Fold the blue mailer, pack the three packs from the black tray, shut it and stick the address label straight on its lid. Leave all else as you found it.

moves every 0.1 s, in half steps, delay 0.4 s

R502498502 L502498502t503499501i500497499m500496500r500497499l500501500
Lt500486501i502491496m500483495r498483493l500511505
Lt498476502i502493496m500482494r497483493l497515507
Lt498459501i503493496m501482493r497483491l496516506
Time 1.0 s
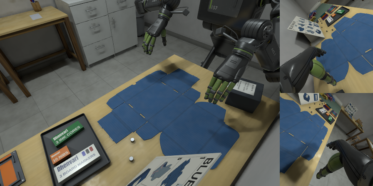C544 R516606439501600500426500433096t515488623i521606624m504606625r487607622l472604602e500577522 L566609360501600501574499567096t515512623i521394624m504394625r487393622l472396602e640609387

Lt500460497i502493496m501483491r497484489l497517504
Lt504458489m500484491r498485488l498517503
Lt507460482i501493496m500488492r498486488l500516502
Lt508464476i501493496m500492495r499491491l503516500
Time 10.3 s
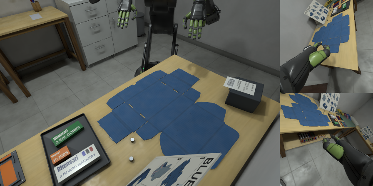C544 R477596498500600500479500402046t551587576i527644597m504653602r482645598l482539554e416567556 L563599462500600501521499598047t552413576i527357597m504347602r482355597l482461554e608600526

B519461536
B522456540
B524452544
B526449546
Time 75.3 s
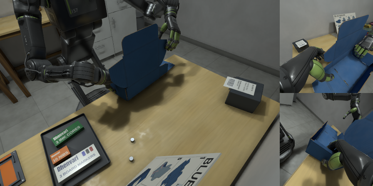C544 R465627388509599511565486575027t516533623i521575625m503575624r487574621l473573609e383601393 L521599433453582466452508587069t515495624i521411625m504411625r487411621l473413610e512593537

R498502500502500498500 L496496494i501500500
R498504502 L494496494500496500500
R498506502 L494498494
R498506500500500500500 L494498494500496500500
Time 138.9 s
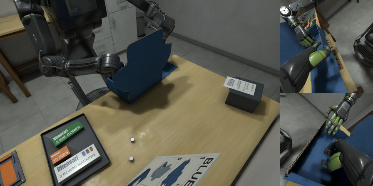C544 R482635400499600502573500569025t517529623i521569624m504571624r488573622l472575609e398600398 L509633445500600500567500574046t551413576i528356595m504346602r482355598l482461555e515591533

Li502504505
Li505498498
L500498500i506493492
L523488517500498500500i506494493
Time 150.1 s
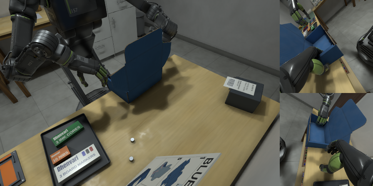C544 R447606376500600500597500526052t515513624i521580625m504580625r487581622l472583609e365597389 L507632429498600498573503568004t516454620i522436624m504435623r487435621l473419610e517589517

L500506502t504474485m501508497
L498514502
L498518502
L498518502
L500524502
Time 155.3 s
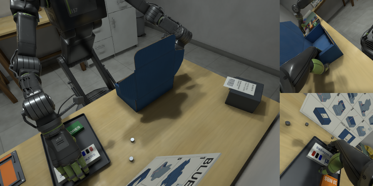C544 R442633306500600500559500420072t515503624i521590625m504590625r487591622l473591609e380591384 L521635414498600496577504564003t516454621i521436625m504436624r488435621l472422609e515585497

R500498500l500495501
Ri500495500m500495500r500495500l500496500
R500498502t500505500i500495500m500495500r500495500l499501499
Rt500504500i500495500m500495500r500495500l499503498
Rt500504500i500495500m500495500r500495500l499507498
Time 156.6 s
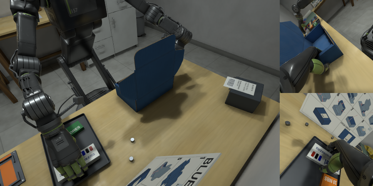C544 R442633306500600500559500420053t515511624i521579625m504580625r487578622l473590609e380591384 L521635414498600496577504564003t516454621i521436625m504436624r488435621l472422609e515584497

hold
hold
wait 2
R500498504
hold
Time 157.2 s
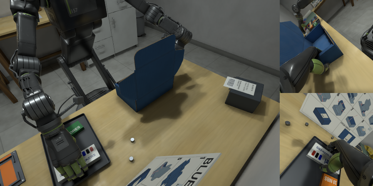C544 R442633306500600500559500420051t516514624i521580625m504579625r487579622l473590609e380591384 L521635414498600496577504564003t516454621i521436625m504436624r488435621l472422609e515585497

hold
R496462508
R491426514
R493414526
R498426546
R508442579
R517454607
R522464623500498502500
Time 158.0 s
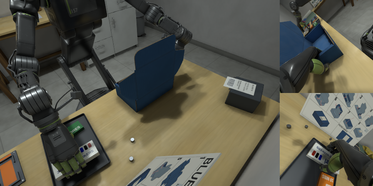C544 R441624308500600500559500419051t516514624i521580625m504579625r487579622l473590609e376590384 L521635414498600496577504564003t516454621i521436625m504436624r488435621l472422609e515584497

R526470627
R530476626
R536478624502498500500
R552478621502496500500
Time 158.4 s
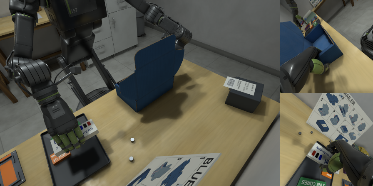C544 R444611330500600499560499420051t515514624i521579625m504579625r487579622l473590609e372596388 L521635414498600496577504564003t516454621i521436625m504436624r488435621l472422609e515585497

R566482612
R585486600
R596490589500498500500
R604494583500496500500
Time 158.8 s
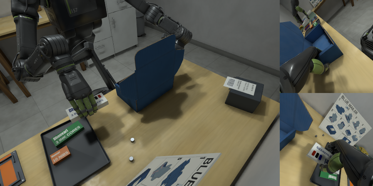C544 R450607353500600499561499420051t515514624i521579625m504579625r487579622l473590609e376601393 L521635414498600496577504564003t516454621i521436625m504436624r488436621l472422609e515584497

R606496577500496500500e584468500
R604500573e569446477
R599512567500498500500e563440477
R576538550e541456486
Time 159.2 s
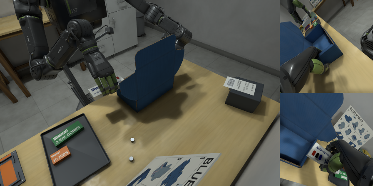C544 R472605376500600500562500422051t515514624i521579625m504579625r487579622l473590609e395602399 L521635414498600496577504564003t516454621i521436625m504436624r488436621l472422609e515584497

R549562528e518488503
R526580509e499516514
R512584501
R504568498
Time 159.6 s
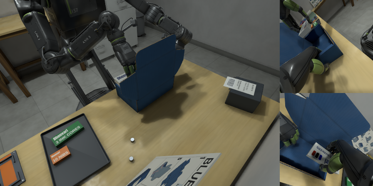C544 R491608389499600499564500423051t516514624i521579625m504579625r487579622l473590609e408591395 L521635414498600496577504564003t516454621i521436625m504436624r488436621l472422609e515585497

R500548500 L498496500500500500500
R498538500
R498534500
R498520500
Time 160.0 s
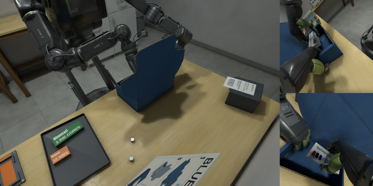C544 R497626392499600500564500423051t515514624i521579625m504579625r487579622l473590609e407595398 L521635414498600496577504564003t516454621i521436625m504436624r488436621l472422609e515585497

hold
hold
hold
hold
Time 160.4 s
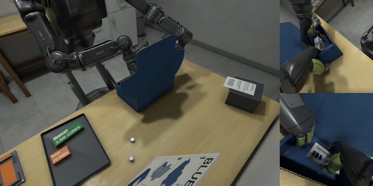C544 R497633392500600500564500423051t515514624i521579625m504579625r487579622l473590609e406597400 L521635414498600496577504564003t516454621i521436625m504436624r488436621l472422609e515585497

hold
R496498498 Lt505472483m501509496r499504499l500501500
Rt498514499m500495499r501497499
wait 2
R498496502t500508499i500497500m500498500r500499500 Lr501504499l500502500
R496494504t501501500i500501500m500501500r499500500
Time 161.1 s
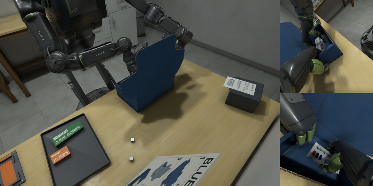C544 R497633391500600500564500423051t515514624i521579625m504579625r487579622l473590609e406597400 L521635414498600496577504564003t517454621i521436625m504436624r487436621l472423609e515585497

R496494504500498498500t501498500i500503500m500503500r500502500l500502499
Rt501496500i500505500m500505500r500504500l500504498 Ll501502500
Rt500494500i500507500m500507500r500509500l500506498
Rl499504499
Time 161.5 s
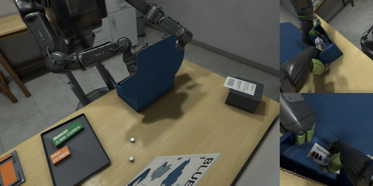C544 R497633391500600500564500423052t514513625i521579625m504579625r488579622l473590609e406597400 L521635414498600496577504564003t517454621i521436625m504436624r487436621l472424609e515585497

Rr500505500l499501500
Rr500501500l500497501
R498490500t500501500i500499500r500497500l500496501
R496450502t500505500i500496500m500498500l500496501
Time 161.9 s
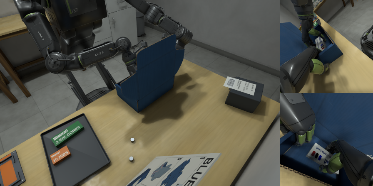C544 R497633392500600500564500423064t515507625i521586625m504586625r487587622l473593608e405597400 L521635414498600496577504564003t517454621i521436625m504436624r487436621l473426609e515585497

R494410502498502502500t500503500i500498500r500498500
R486394497498500502500t500504500i500497500e517460473
R470400490t500499500i500501500l500499500
R438424463t500499500
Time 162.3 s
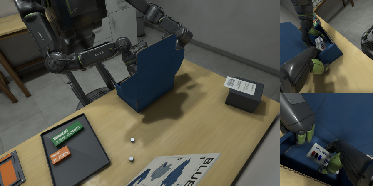C544 R496629392500600500564500423065t515507625i521586625m504587625r487586622l473589609e406596399 L521635414498600496577504564003t517454621i521436625m505436624r487436621l473426609e515585497

R407454439502498500500i500501500
R388476426502496500500
R382488424500496500500e382496458
R384494422500496500500e378490466
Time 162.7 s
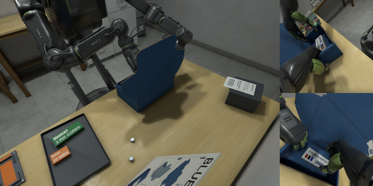C544 R490609388500600499564499423061t515509625i521585625m504586625r487586622l473587609e404590392 L521635414498600496577504564003t517454621i521436625m505436624r487436621l473426609e515584497

R386498420500496500500e377484476
R388504420500496500500e377480486 L498498502
R392508416500496500500
R398516415500496500500
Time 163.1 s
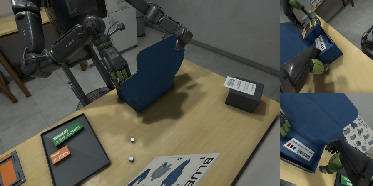C544 R465606372500600499566499425062t515509625i521585625m504586625r487586622l473587609e380589383 L521635414498600496577504564003t517454621i521436625m505436624r487436621l473426609e515584497

R400524411500496500500
R402530409500496500500
R410528413500496500500
R445516447
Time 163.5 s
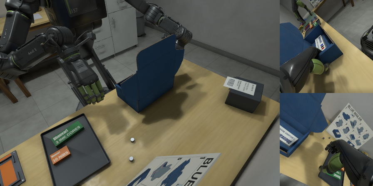C544 R442608353500600499569500428062t515509625i521585625m504586625r487586622l473587609e353584382 L520635414498600496577504564003t517454621i521436625m505436624r487437621l473426609e515585497

R481502485
R500498502
hold
R502504504
